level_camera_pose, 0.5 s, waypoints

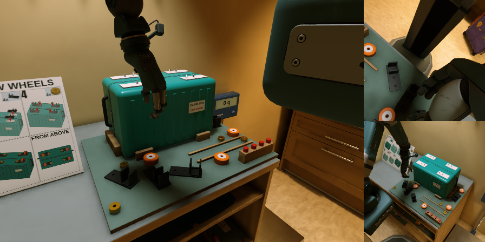R -76 178 495, -14 92 37, 53 38 -75, 38, tips 15 19 124, 21 70 125, 4 74 126. Base. Camera 399, 0 41 91, 100 -1 0
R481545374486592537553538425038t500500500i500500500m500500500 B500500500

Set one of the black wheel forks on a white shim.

R489570359467582547548558434019t500511499i500493499m500490499
